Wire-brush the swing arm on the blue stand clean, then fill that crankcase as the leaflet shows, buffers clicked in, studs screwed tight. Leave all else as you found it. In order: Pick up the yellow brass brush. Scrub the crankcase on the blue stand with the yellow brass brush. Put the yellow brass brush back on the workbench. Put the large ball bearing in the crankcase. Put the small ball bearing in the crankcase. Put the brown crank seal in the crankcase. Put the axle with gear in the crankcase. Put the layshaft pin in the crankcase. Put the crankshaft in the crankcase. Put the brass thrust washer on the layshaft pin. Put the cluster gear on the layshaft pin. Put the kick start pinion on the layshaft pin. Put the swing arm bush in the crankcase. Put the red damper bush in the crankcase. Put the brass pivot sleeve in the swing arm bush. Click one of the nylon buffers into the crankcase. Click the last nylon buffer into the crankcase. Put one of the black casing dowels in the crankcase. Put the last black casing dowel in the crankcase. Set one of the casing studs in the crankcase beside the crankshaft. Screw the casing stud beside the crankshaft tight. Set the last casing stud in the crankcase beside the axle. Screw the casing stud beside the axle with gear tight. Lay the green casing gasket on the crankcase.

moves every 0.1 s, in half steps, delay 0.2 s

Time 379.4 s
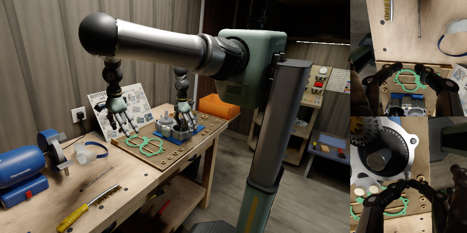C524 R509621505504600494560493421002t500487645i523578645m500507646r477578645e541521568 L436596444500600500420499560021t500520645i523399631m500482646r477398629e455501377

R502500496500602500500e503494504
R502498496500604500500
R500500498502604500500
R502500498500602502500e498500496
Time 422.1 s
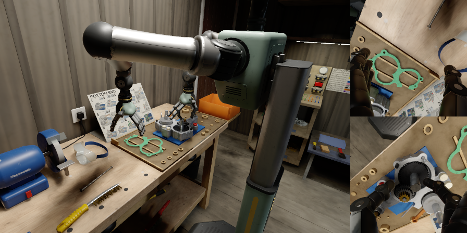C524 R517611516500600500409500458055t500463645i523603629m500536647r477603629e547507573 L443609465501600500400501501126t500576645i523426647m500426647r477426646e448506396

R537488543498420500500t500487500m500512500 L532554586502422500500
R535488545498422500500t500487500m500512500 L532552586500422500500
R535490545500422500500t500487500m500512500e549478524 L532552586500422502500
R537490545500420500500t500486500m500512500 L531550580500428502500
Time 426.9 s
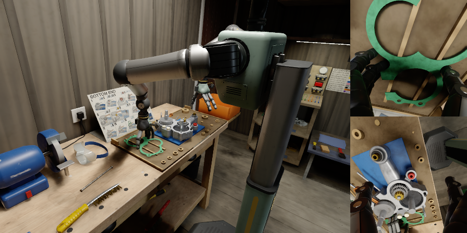C524 R539604546501600499562499422126t500425645i523603629m500574647r477603629e586497590 L456647504501600502463502407098t500569645i523439647m500454647r477439646e452536440

Lt500485502m500503500r500509501
L502498500i500510501m500504500r500511501
L502488498t500487501m500504500
L500476498
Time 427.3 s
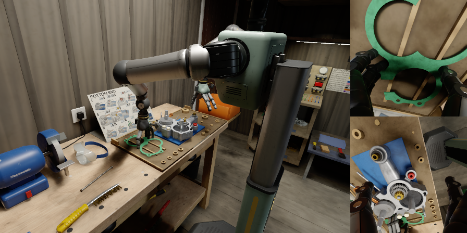C524 R539604546501600499562499422126t500425645i523603629m500574647r477603629e586497590 L456646504501600502463502407094t500564645i523441647m500452647r477441646e452536439

L500466498
L502464498
L502458498
L500450498
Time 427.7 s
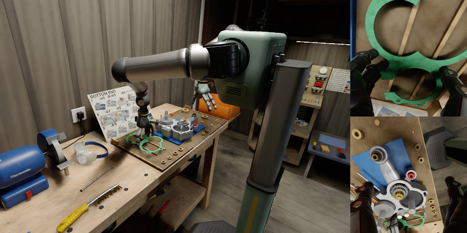C524 R539604546501600499562499422126t500425645i523603629m500574647r477603629e586497590 L456641504501600502463502407093t500564645i523441647m500454647r477441646e451534439

L500432498e493458495
L500414500
L502398498
Re498500500 L504390500e496424498
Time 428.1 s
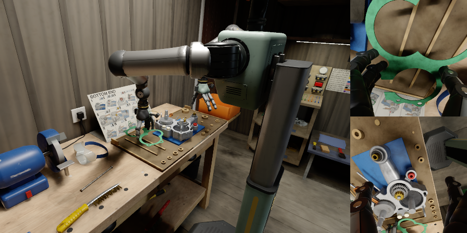C524 R539604546501600499562499422126t500425645i523603629m500574647r477603629e586497590 L455629504501600502463502407093t500564644i523441647m500454647r477441646e450527436

L518398514e508404521
L540412533e521410547
L566444550e530438568
L581476564e535472581
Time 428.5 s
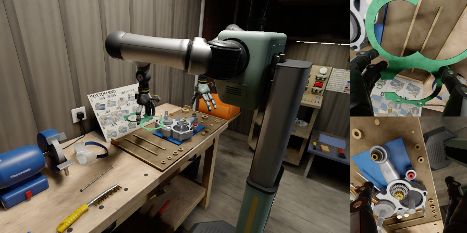C524 R539604545501600499562499422126t500425645i523603629m500574647r477603629e586497590 L458607506501600502463502407093t500564644i523441647m500454647r477441646e449511436

L586496571
L586498571500500500500
L586500569
L585498565e555500581
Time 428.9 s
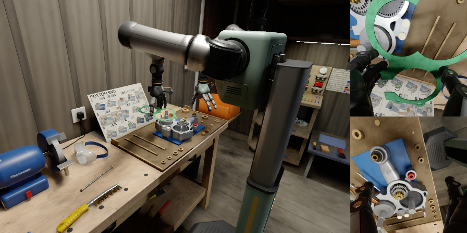C524 R539604546501600499562499422126t500425645i523603629m500574647r477603629e585497590 L475602521501600501463502407093t500564644i523441647m500454647r477441646e456503451

L576498558e560482574
L564500550e553490561
L546512536
L528526519
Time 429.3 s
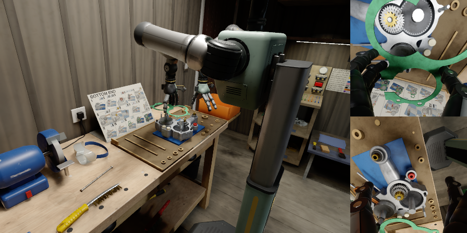C524 R539604546501600499562499422126t500425645i523603629m500574647r477603629e586497590 L493602535501600501463501407093t500564644i523441647m500454647r477441646e467502468

L513540508
L504546500
L500542496
L500534496
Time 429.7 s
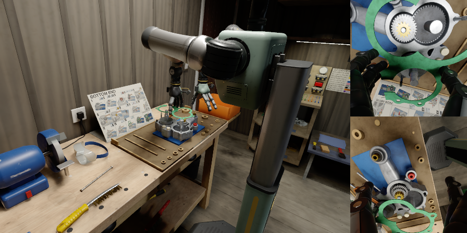C524 R539604546501600499562499422126t500425645i523603629m500574647r477603629e585497590 L498609540501600501463501407093t500564644i523441647m500454647r477441646e473506475

L502522496
hold
hold
hold
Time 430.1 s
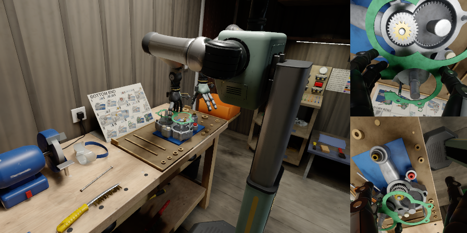C524 R539604546501600499562499422126t500425645i523603629m500574647r477603629e585497590 L498616540501600501463502407093t500564644i523441647m500454647r477441646e473511476

hold
L498506498
L498514500502498498500
hold
L498502498500500500500
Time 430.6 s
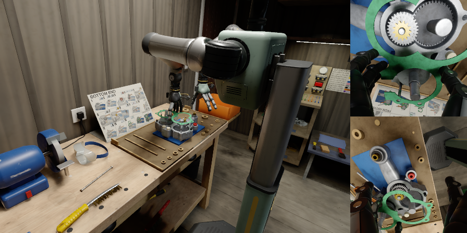C524 R539604546501600499562499422126t500425645i523603629m500574647r477603629e585497590 L498618540501600502464502407093t500564644i523441647m500454647r477441646e473513476

L500498496
hold
hold
hold
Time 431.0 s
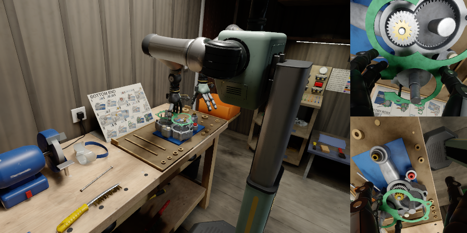C524 R539604546501600499562499422126t500425645i523603629m500574647r477603629e585497590 L498618540501600502464502407093t500564644i523441647m500454647r477441646e473513476

L500500498
L500504498
L500506496
L500506496
L500506496
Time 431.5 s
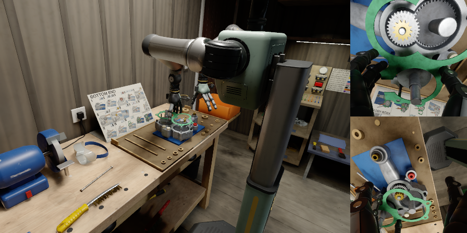C524 R539604546501600499562499422126t500425645i523603629m500574647r477603629e585497590 L498619540501600502464502407093t500564644i523441647m500454647r477441646e473514477

L502506496
L502506496
L500508496
L500508496
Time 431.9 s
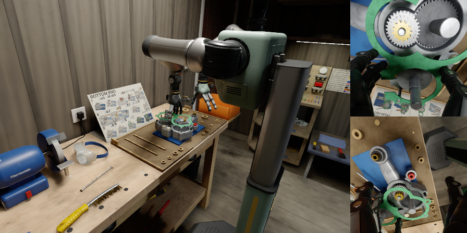C524 R539604546501600499562499422126t500425645i523603629m500574647r477603629e585497590 L498621540501600502464502407093t500564644i523441647m500454647r477441646e474515477

L500508496
L500508498t500485502m500502499
L500508498e505502507
L500508496
